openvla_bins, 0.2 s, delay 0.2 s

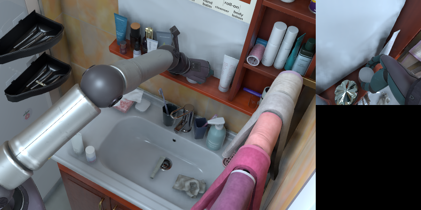R 130 -113 1458, -4 20 98, 100 2 4, 46, tips 15 15 124, 24 76 126, 6 77 125, -10 43 56, -22 42 51. Camera 1542, 4 -60 -80

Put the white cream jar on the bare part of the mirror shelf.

128 128 128 128 128 128 123 127 113 131 129 136 129 128 136 130 128 128 128 128 128 128
